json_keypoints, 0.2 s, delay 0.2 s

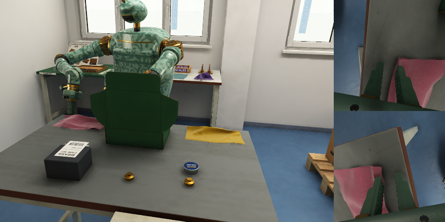R 463 -196 809, 32 9 -94, -90 -28 -33, 20. L 397 15 810, 31 10 -95, 91 27 32, 20. Base. Camera 1316 905 1296, -82 -46 -34, -50 87 2
{"right": {"points": [425.2, -207.6, 922.2, 481.3, -190.6, 815.6, 445.1, -201.9, 802.3]}, "left": {"points": [360.2, 3.9, 923.4, 415.1, 20.8, 816.2, 378.9, 9.8, 803.4]}, "base": [0.0, 0.0, 0.000]}

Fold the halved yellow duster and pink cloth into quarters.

{"right": {"points": [414.6, -210.0, 962.1, 474.4, -196.4, 855.4, 423.4, -206.5, 839.4]}, "left": {"points": [355.2, 15.2, 973.9, 411.3, 37.0, 866.5, 362.4, 16.7, 851.0]}, "base": [0.1, -0.2, 0.000]}
